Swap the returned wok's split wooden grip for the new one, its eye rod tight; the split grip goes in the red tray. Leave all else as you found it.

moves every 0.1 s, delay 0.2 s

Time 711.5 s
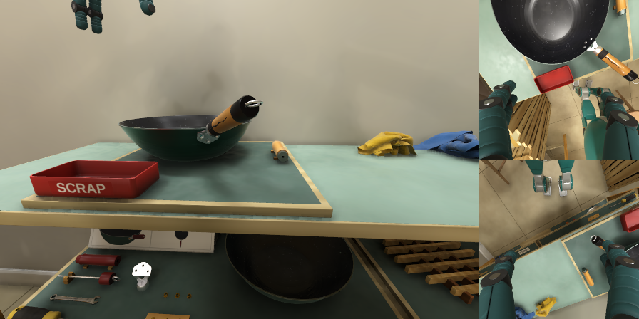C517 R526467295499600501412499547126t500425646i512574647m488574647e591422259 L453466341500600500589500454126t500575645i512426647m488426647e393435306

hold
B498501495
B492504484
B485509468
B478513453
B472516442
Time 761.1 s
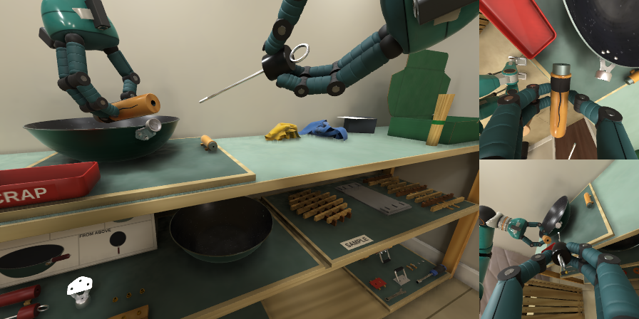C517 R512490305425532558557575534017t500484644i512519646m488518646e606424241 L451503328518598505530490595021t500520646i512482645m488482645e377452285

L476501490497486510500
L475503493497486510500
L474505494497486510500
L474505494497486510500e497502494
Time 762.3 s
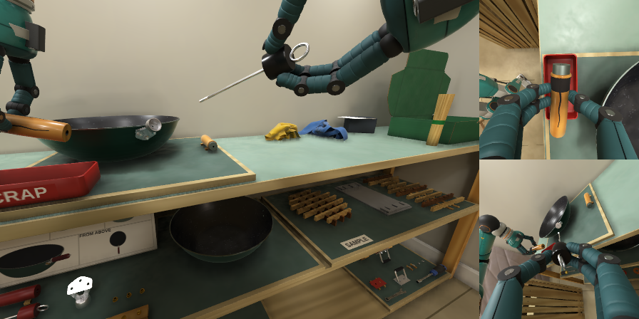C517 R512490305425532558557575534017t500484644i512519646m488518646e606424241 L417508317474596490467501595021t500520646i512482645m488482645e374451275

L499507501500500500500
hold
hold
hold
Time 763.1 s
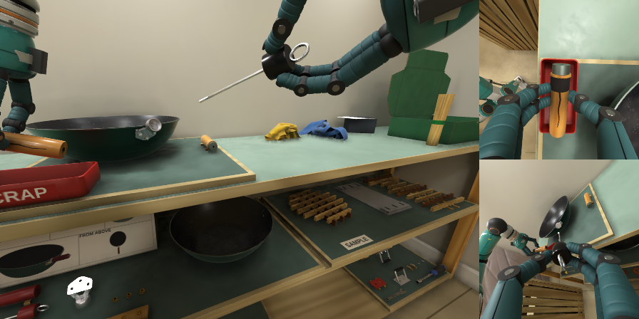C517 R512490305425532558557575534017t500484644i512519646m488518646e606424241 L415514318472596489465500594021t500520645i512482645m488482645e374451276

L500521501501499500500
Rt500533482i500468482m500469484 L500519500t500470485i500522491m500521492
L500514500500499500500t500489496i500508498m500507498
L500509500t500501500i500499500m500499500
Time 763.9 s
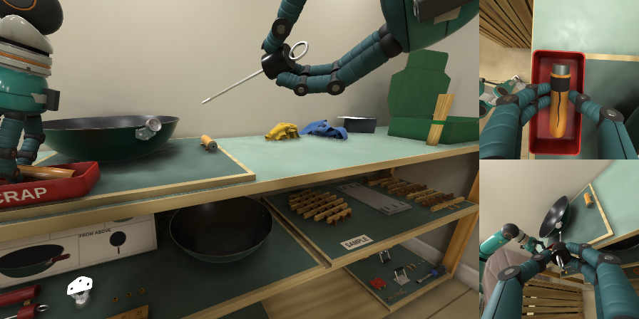C517 R512490305425532558557575534018t500483645i512518646m488517646e606424241 L415526318472595489463500593026t500523646i512479646m488480646e375449279

Lt500503499i500496500
hold
hold
L500493500
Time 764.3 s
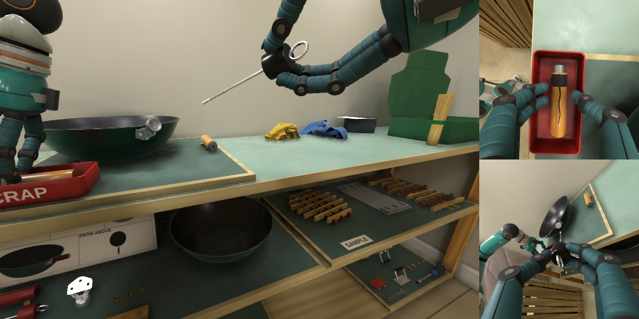C517 R512490305425532558557575534018t500483645i512518646m488517646e606424241 L415526318472595489463500593034t500527646i512475646m488476646e375449279

L500483501e497504495
L500470501501496499500t500500501e496506492
L500459501502492499500t500504501i500496501m500496501e497503492
L502455502502487499500e499500497
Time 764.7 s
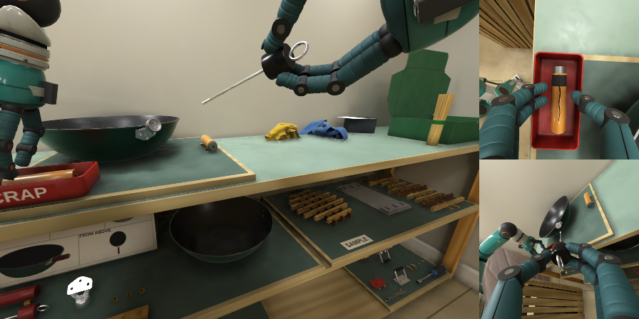C517 R512490305425532558557575534018t500483645i512518646m488517646e606424241 L415521319473596489462500593035t500527645i512475646m488475646e374451277

L505457506502484499500t500503500e503495505
L512468516503483499500i500498500
L521481525503483499500
L528491534503483499500
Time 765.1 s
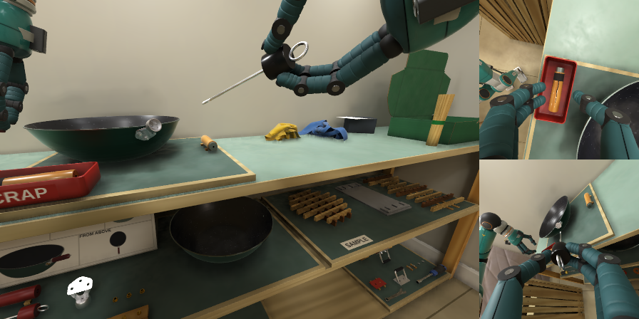C517 R512490305425532558557575534018t500483645i512518646m488517646e606424241 L416504320477596488447498585042t500530646i512471647m488471647e374450277

L532497538503484499500
L533499539503484499500
L533499539504483499500
L532499540504483499500
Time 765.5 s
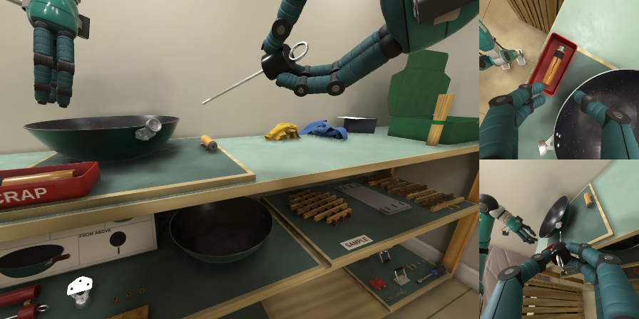C517 R512490305425532558557575534018t500483645i512518646m488517646e606424241 L430498335482597487425495566043t500531646i512470647m488471647e385446296

L532499540504483498500
L533498539504483498500e532496529
L533498539504484499500e535494527
L533498539505484499500
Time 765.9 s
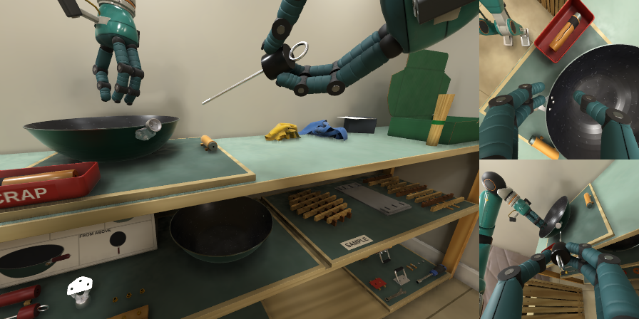C517 R512490305425532558557575534018t500483645i512518646m488517646e606424241 L443498350487598487412494547043t500531646i512470647m488471647e395445307

L533499539505483499500
L533499539504483499500
L532499539504484498500
L532500538504484498500
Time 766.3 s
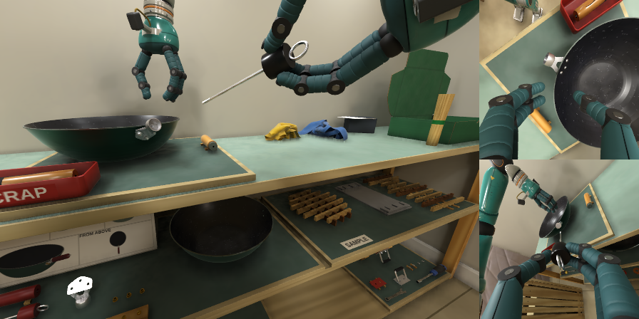C517 R512490305425532558557575534018t500483645i512518646m488517646e606424241 L458497368492599490403494523043t500531646i512470647m488471647e411444319

L530502536504483499500
L525512530505483499500
L519523524505484499500
L512531516504484499500
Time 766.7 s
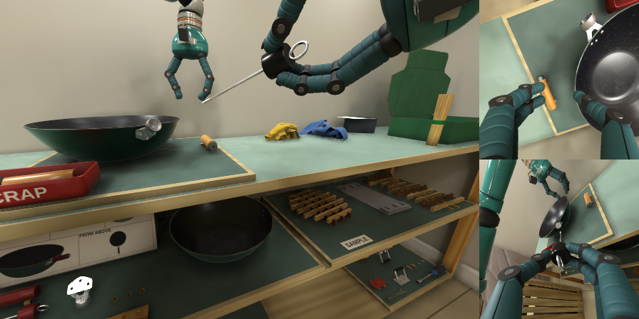C517 R512490305425532558557575534018t500483645i512518646m488517646e606424241 L474498386496600493400496494043t500531646i512470647m488471647e435447328

L507535510504484498500
L504529506504486498500
L503519503503490499500
L501508501501495500500
